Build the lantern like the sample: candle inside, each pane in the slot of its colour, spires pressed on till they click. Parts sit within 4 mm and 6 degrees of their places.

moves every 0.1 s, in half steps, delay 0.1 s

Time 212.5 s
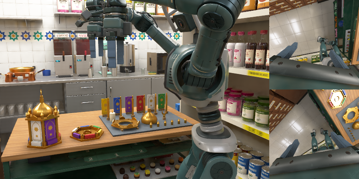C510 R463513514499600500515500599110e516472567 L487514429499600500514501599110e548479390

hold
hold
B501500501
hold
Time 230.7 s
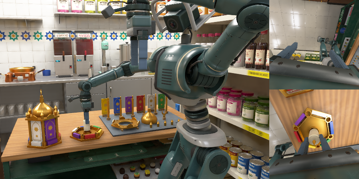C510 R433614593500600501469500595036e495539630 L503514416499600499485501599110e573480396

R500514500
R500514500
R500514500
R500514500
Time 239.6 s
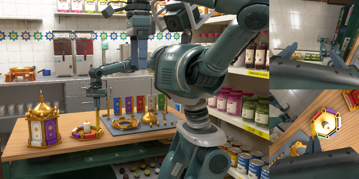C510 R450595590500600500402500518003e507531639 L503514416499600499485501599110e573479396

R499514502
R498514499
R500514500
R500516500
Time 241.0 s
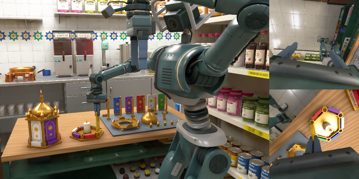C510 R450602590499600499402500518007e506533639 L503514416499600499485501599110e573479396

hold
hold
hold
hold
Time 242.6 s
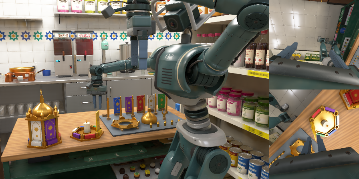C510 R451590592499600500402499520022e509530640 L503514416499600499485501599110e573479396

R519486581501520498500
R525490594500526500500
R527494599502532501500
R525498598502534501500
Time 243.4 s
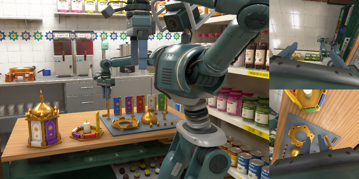C510 R461585633499600500421499561026e536523649 L503514416499600499485500599110e573479396

R521502586501536498500e528500505
R523502589502538501500e527500502
R524504591502538501500
R525506594500536500500
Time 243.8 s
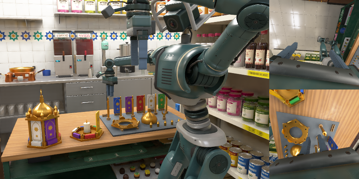C510 R466586653500600500441500581026e542523649 L503514416499600499485501599110e573480396

R525510598500532500500
R527512599503530499500
R524516590503524499500
R520520575500516500500
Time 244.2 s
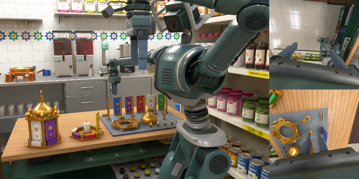C510 R471588672500600500461500592026e542522649 L503514416499600499485501599110e573480396

R513524553500510500500
R508526533502506501500
R502516516
hold
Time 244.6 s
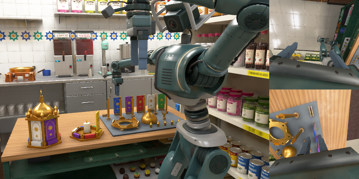C510 R474593684500600500469500595026e539523649 L503514416499600499485501599110e573480396

hold
hold
hold
R498502499
hold
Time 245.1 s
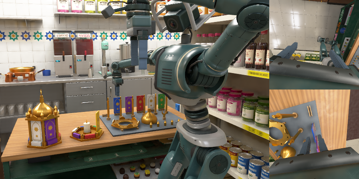C510 R474593685500600500469500595026e539523649 L503514416499600499485501599110e573480396

hold
hold
R501510498498500499500
R501522498
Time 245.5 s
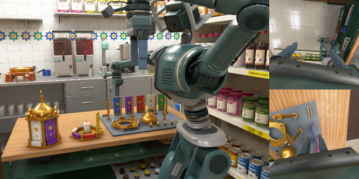C510 R474594684500600500469500595026e539523649 L503514416499600499485501599110e573480396

R501532498
R498534499
R500530500
R500522500
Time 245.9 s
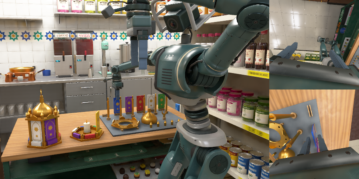C510 R474601684500600499469501595026e537524649 L503514416499600499485501599110e573480396

R500512500
hold
hold
R500498500500500500474
hold
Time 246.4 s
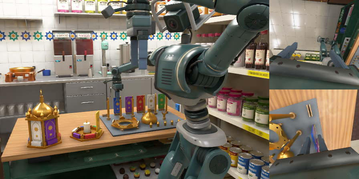C510 R474603684500600499469501595026e536524649 L503514416499600499485501599110e573480396

R500500500
hold
hold
hold
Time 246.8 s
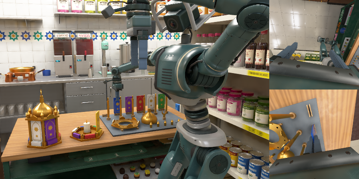C510 R474603684500600499469501595003e536524649 L503514416499600499485501599110e573480396

hold
hold
R500472500
R498442499
R497426497
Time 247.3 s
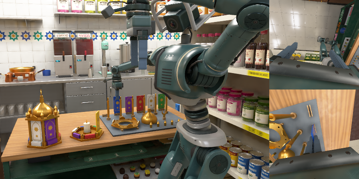C510 R474599684500600500469501595003e537524649 L503514416499600499485501599110e573480396

R488426491
R470446479
R453470466
R437486449
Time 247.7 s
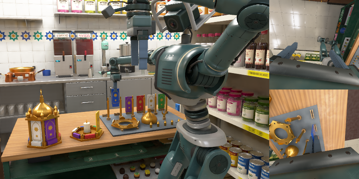C510 R470585681500600500470500595003e538523649 L503514416499600499485501599110e573480396

R427492436500498500500
R424494426
R425498423
R430502418500498500500
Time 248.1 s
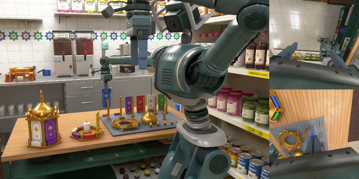C510 R454583666500600500469500595003e528525647 L503514416499600499485501599110e573480396

R434504413e448504485
R441506410e453502483
R447506407499498502500e454506481
R452508405e456508480
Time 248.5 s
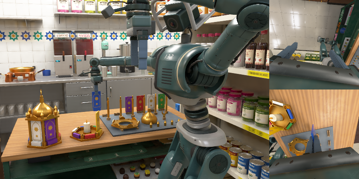C510 R438584644500600500467500595003e514527643 L503514416499600499485501599110e573480396

R458510401498498499500e453504477
R465512400
R471516400500498500500
R478522409
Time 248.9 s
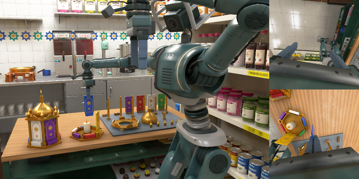C510 R431586625500600500467500594003e506528639 L503514416499600499485501599110e573479396

R482524422
R487526445
R494526465
R500518485
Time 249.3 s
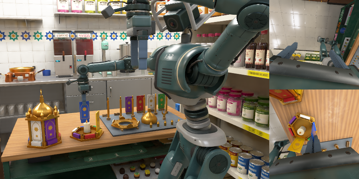C510 R427593609500600500466500594003e498532633 L503514416499600499485501599110e573479396

hold
hold
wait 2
R499506502
R499512502
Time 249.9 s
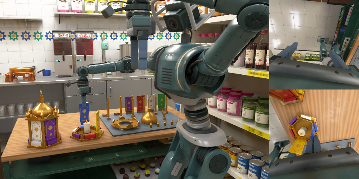C510 R427594608500600500466500594003e498532633 L503514416499600499485501599110e573479396

R500514500
R500514500
R500514500502500501500
R500516500
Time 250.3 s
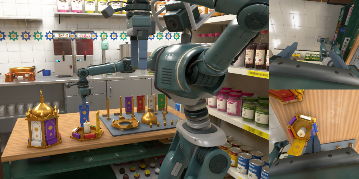C510 R427596608500600500466500594003e498533633 L503514416499600499485501599110e573479396

R500516500
R500516500
R500516500
R500514500
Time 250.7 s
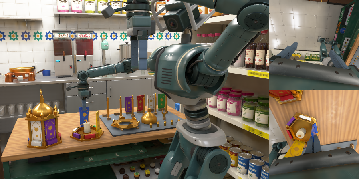C510 R427600608500600500466500594003e498535632 L503514416499600499485501599110e573479396

R500508500
hold
hold
R500500500500500500517
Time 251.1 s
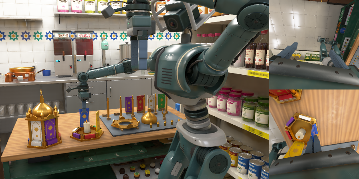C510 R427602608500600500466500594003e498535632 L503514416499600499485501599110e573479396

hold
hold
hold
hold
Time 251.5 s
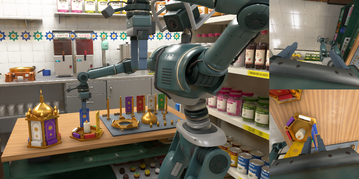C510 R427602608500600500466500594020e498535632 L503514416499600499485501599110e573479396

hold
hold
R500472500
R500444500
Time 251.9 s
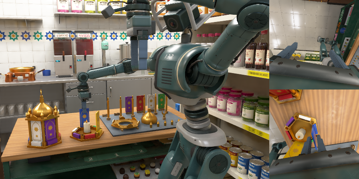C510 R427601608500600500466500594020e498535632 L503514416499600499485501599110e573479396

R506434507e507474509
R514442519500500500506e517476516
R529460535e533480526
R544478552
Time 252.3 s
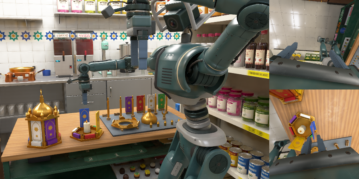C510 R431587613500600501466499594026e502529636 L503515416499600499485501599110e573480396

R557486568
R563490579
R568494583498502499500
R568496583
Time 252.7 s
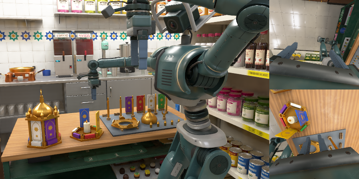C510 R442585627500600500466500594026e514528643 L503514416499600499485501599110e573480397

R568498583
R570500584501502498500e573482516
R570500582
R569502581
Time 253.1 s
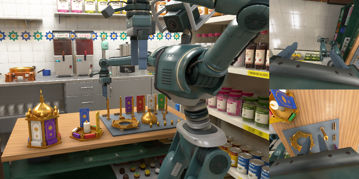C510 R458585646500600500467500595026e531525648 L503514416499600499485501599110e573480396

R568504583500502500500
R568504583
R570504584
R570506584
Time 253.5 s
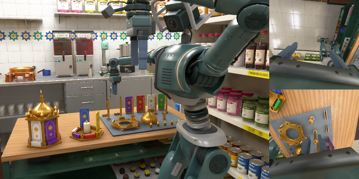C510 R473586664500600499468501595026e545522649 L503514416499600499485500599110e573479396

R568510583
R567512581502502501500
R561516574
R552520564
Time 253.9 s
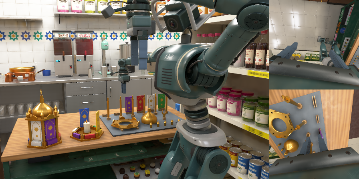C510 R488588682500600500469500595026e554520649 L503514416499600499485500599110e573479396

R536524545
R523526529501500498500
R510516513
hold
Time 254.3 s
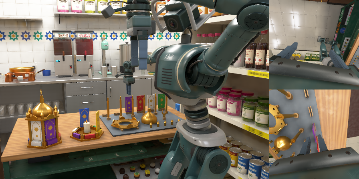C510 R496593691501600500469501595026e555520649 L503514416499600499485501599110e573479396

hold
R498510499
R500524500500502500500
R500532500
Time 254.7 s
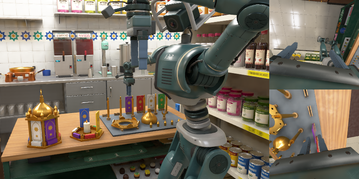C510 R495595691501600500469500595026e554520649 L503514416499600499485501599110e573479396

R500534500
R500530500
R500522500
R500512500
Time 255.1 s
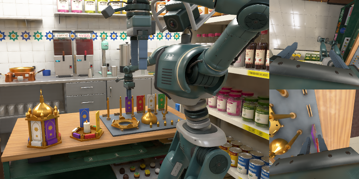C510 R495602691500600500470501595026e552521649 L503514416499600499485501599110e573479396

R500504500
hold
R500500500500500500474
hold
hold
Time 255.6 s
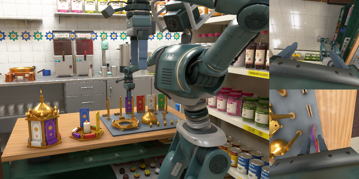C510 R495603691501600500470501595021e551522649 L503514416499600499485501599110e573479396

hold
hold
hold
hold
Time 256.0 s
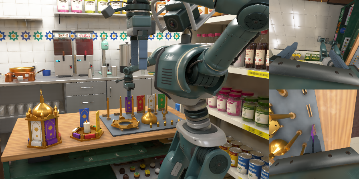C510 R495603691501600500470501595003e551522649 L503514416499600499485501599110e573479396

hold
R500472500e511502500
R498442499e520498497
R498422495e523492496
R496410490e521488496
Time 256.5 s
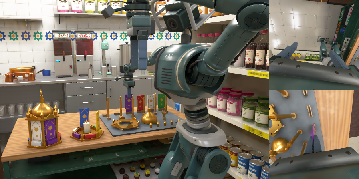C510 R495597691500600500470500595003e554521649 L503514416499600499485501599110e573479396

R490404483500502500500e514488497
R483404474500504500500e507492499
R474410462500506500500
R467418452498508499500
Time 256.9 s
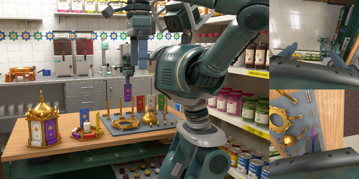C510 R493576688500600500471500596003e557519648 L503514416499600499485501599110e573480396

R459430441498510499500
R453440429500514500500
R451454424500518500500
R448466421498520499500
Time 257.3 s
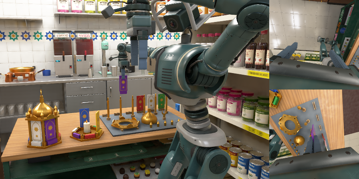C510 R485559675500600500479500598003e554518649 L503514416499600499485501599110e573479396

R445476417498522499500
R444484415500524500500
R443492412499526502500
R443498412499528502500
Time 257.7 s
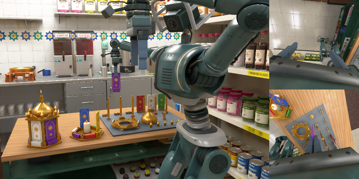C510 R473553657501600501496499600003e544520649 L503514416499600499485501599110e573479396

R444504415500528500500
R444508415498530499500
R444510415498530499500
R444514415500528500500
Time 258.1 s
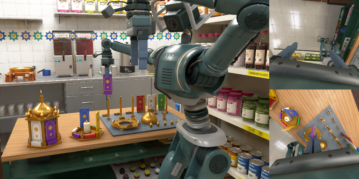C510 R460554637500600500518500598003e531523648 L503514416499600499485501599110e573479396

R444518415499528502500
R446520416499528502500e432512477
R446522416500528500500e430510470
R445524417500526500500
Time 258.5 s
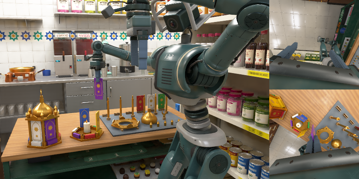C510 R448558618500600500539500592003e515526643 L503514416499600499485501599110e573479396

R447530418500524500500
R448536421499520502500
R449544423499518502500
R450552426500516500500
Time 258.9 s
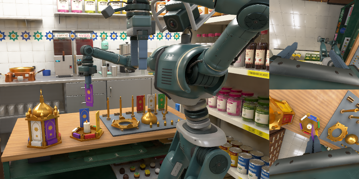C510 R434565598500600500556500583003e496531632 L503514416499600499485501599110e573479396

R456562433500514500500
R462570439499510502500
R471576454499506502500
R480578470499504502500
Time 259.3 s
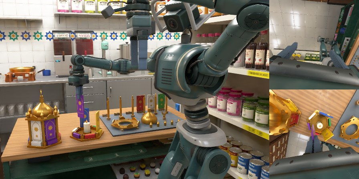C510 R425580583500600500564500577003e487538622 L503514416499600499485501599110e573479396

R487568484e494520487
R494550493
R499526497
hold
